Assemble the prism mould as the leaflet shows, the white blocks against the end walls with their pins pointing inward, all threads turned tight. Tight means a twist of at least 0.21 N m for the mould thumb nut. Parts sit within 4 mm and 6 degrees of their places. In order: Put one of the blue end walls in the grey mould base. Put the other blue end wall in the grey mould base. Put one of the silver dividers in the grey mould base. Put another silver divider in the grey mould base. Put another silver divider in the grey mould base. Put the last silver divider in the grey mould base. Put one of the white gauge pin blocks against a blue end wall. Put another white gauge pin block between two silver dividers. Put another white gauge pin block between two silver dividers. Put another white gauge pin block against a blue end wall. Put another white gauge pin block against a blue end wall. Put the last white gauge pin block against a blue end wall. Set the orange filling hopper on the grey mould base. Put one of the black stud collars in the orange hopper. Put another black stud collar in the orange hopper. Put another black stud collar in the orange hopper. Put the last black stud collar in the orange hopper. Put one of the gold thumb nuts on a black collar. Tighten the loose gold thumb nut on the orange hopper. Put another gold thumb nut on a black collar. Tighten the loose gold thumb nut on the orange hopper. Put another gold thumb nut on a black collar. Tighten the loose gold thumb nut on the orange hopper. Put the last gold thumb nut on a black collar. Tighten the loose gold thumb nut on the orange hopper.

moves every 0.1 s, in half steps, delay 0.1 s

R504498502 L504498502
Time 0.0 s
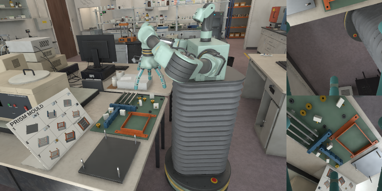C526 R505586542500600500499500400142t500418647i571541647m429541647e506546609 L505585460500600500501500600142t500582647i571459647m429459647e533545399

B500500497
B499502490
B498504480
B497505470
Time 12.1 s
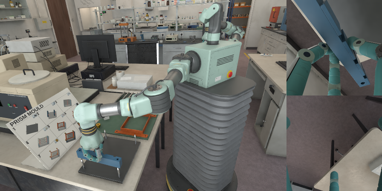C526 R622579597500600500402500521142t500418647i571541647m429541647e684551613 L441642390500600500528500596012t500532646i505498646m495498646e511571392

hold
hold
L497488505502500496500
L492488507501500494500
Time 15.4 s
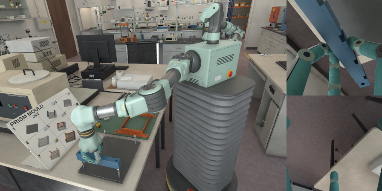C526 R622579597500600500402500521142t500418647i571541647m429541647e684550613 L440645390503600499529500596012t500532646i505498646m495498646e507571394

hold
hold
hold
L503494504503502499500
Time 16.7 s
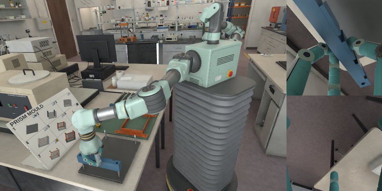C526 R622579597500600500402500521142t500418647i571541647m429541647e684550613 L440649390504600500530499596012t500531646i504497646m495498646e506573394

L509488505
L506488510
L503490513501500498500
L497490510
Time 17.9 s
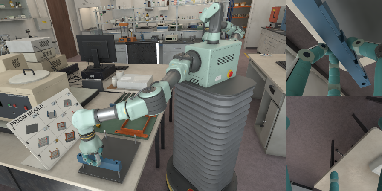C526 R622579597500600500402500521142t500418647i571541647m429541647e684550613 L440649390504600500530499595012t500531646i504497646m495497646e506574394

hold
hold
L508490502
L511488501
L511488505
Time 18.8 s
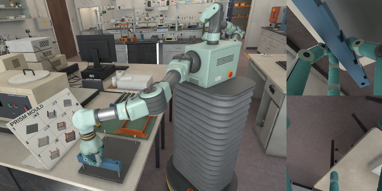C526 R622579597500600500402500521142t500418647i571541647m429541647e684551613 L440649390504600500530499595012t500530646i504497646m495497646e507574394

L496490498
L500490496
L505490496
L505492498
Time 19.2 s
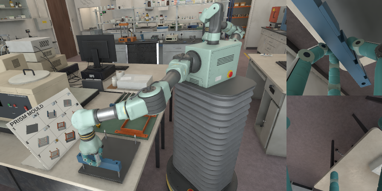C526 R622579597500600500402500521142t500418647i571541647m429541647e684550613 L440649390504600500531498595012t500531646i504497646m495497646e506574394

L505494503
L504494505
hold
hold
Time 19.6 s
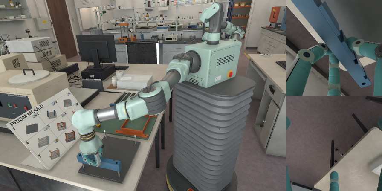C526 R622579597500600500402500521142t500418647i571541647m429541647e684550613 L440649390504600500531499595012t500531646i504497646m495497646e506574394

L504486502
L505482503
hold
L505484503
L505490503
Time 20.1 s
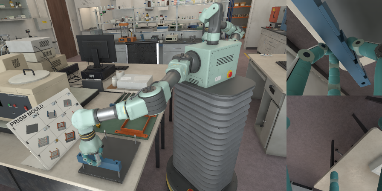C526 R622579597500600500402500521142t500418647i571541647m429541647e684550613 L440649390504600500531499595012t500531646i504497646m495497646e507574394

L503494504
L503496504
hold
hold
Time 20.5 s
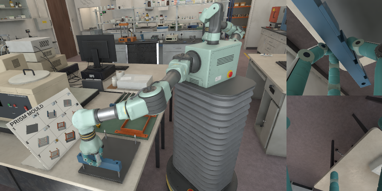C526 R622579597500600500402500521142t500418647i571541647m429541647e684551613 L440649390504600500531499595012t500530646i504497646m495497646e506574394

L498492504
L495490502502502501500
L496488498
L503488495
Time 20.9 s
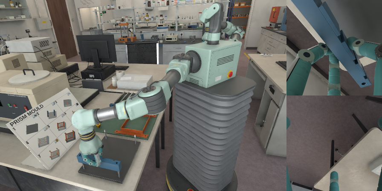C526 R622579597500600500402500521142t500418647i571541647m429541647e684550613 L439649390504600500531499595012t500531646i504497646m495497646e506574394

L507490495m536520463
L512490499
L513490505
L511490510
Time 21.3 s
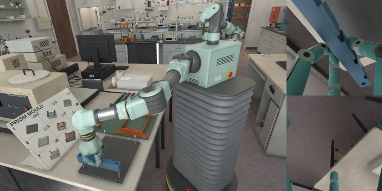C526 R622579597500600500402500521142t500418647i571541647m429541647e684550613 L440649390503600500531499595012t500531646i504497646m495497646e507574394

L503488511
L499488511
L499488506
L501488503
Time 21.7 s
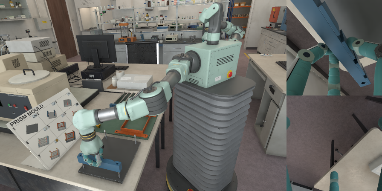C526 R622579597500600500402500521142t500418647i571541647m429541647e684551613 L440649390503600500531499595012t500530646i504497646m495497646e507574394

hold
L504488502
hold
hold
L503504504503502499500
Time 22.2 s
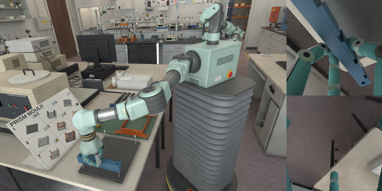C526 R622579597500600500402500521142t500418647i571541647m429541647e684551613 L440650390503600500531499595012t500531646i504497646m495497646e507574394

L503522504504502497500
L502538505
L500544504e486538513
L502536505e486534511
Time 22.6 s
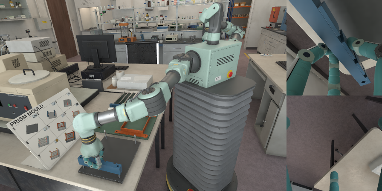C526 R622579597500600500402500521142t500418647i571541647m429541647e684551613 L440654390504600501532498595012t500530646i504497646m495497646e505576395

L502524505e491528509
L503506504e493512505
Le494504504
L503490504
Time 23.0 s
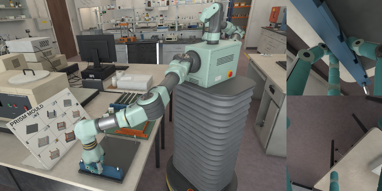C526 R622579597500600500402500521142t500418647i571541647m429541647e684550613 L440661390504600501532498595012t500530646i504497646m495497646e505581396

hold
hold
L503496504t500490496i479513482m522513482
Lt500511500i504498501m497498501
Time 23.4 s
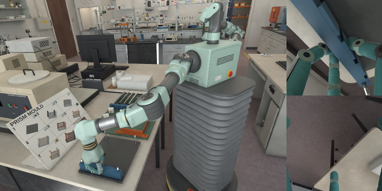C526 R622579597500600500402500521142t500418647i571541647m429541647e684550613 L440661390504600501532498595012t500530646i504497646m495497646e505581396

Lt500516500
Lt500517499m497498500
Lt500504500i503501499
Lt500494501i503503499m498502499
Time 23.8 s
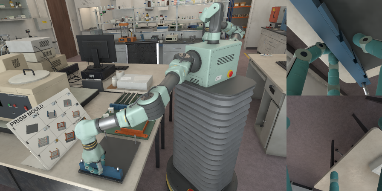C526 R622579597500600500402500521142t500418647i571541647m429541647e684550613 L440661391504600501532498595027t500545646i507493647m492494647e504582397

Lt500490501i504504499m498503499
Li504506499m498505498
Li503507500m499505499
L504496502i502507500
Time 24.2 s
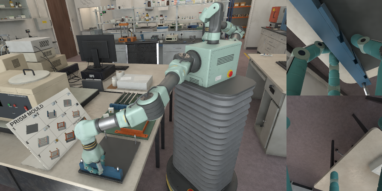C526 R622579597500600500402500521142t500418647i571541647m429541647e683550613 L439661391504600501532497595024t500538646i510494646m491495646e504582397

Li500507501m501504501
hold
hold
L504476505
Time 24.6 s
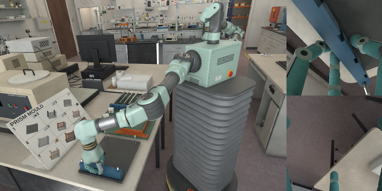C526 R622579597500600500402500521142t500418647i571541647m429541647e684550613 L439661390504600501532498595022t500537646i510496648m491496647e504582397

L504450509498498499500
L505422530500486500500
L508410558500470500500
L512424594502448501500
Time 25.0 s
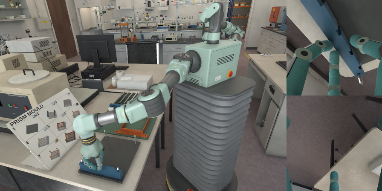C526 R622579597500600500402500521142t500418647i571541647m429541647e684550613 L439653393504600501528498596023t500537646i511496649m491497648e505577395

L515452611500434500500t500501500i498496498m501497499e507496495
L514478622500424500500i498494499e499518502
L512494625501422498500t500502501e491532509
L513498628500420500500t500502500e484536514
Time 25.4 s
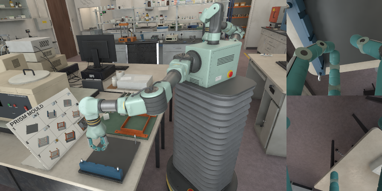C526 R623579597500600500402500521142t500418647i571541647m429541647e683550613 L441645413503600502489498599021t500538646i509496646m492496646e507575394

L513502628500422500500t500501500e477538519
L515502629500422500500e466540527
L513502628500422500500e461540532
L513502628500420500500
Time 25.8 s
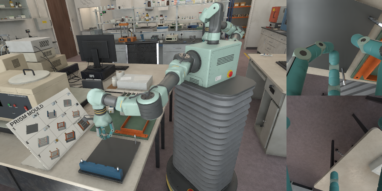C526 R622579597500600500402500521142t500418647i571541647m429541647e683550613 L443646435502600503445499584023t500539646i509495647m492495646e503581397

L513502628500420500500
L513502628500420500500
L513502628500420500500e432494553
L513502628500420500500e422466559
